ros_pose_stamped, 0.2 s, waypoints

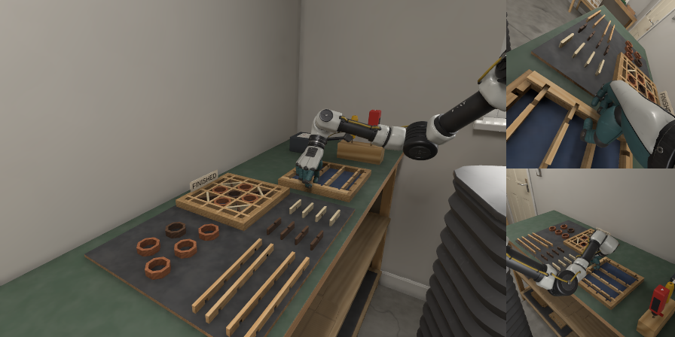R 461 -385 22, 0 0 -100, 40 92 0, 15, tips 17 26 107, 17 68 108, 6 43 74, -10 40 66, -22 39 60. Base. Camera 476 593 469, 18 -91 -36, -98 -19 -2
pose: {position: {x: 0.4610, y: -0.3850, z: 0.0220}, orientation: {x: -0.203, y: -0.979, z: -0.002, w: 0.002}}
gripper: {position: 0.0150}
thumb: {thumb_x: 0.0171, thumb_y: 0.0259, thumb_z: 0.1066}
index: {index_x: 0.0172, index_y: 0.0684, index_z: 0.1078}
middle: {middle_x: 0.0064, middle_y: 0.0434, middle_z: 0.0742}
ring: {ring_x: -0.0098, ring_y: 0.0401, ring_z: 0.0661}
little: {little_x: -0.0215, little_y: 0.0386, little_z: 0.0596}
base: {forward: 0.0000, left: 0.0000, turn_left: 0.000}

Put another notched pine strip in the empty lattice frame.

pose: {position: {x: 0.4610, y: -0.3850, z: 0.0201}, orientation: {x: -0.202, y: -0.979, z: -0.002, w: 0.002}}
gripper: {position: 0.0149}
thumb: {thumb_x: 0.0170, thumb_y: 0.0261, thumb_z: 0.1066}
index: {index_x: 0.0168, index_y: 0.0680, index_z: 0.1077}
middle: {middle_x: 0.0064, middle_y: 0.0434, middle_z: 0.0743}
ring: {ring_x: -0.0098, ring_y: 0.0400, ring_z: 0.0658}
little: {little_x: -0.0213, little_y: 0.0386, little_z: 0.0596}
